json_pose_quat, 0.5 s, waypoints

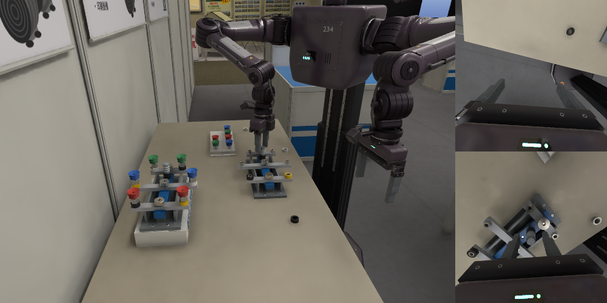R 319 -89 104, 0 0 -100, -98 -20 0, 46. L 436 383 191, 0 0 -100, -52 -86 0, 110. Base. Camera 1149 624 609, -61 -66 -44, -73 68 -2
{"right": {"position": [0.319, -0.089, 0.104], "rotation": [0.003, 0.776, -0.631, 0.001], "gripper": 0.046}, "left": {"position": [0.436, 0.383, 0.191], "rotation": [0.000, 0.963, -0.269, 0.000], "gripper": 0.110}, "base": [0.000, 0.000, 0.000]}

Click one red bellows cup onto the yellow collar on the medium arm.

{"right": {"position": [0.307, -0.285, 0.107]}, "left": {"position": [0.436, 0.382, 0.191]}}
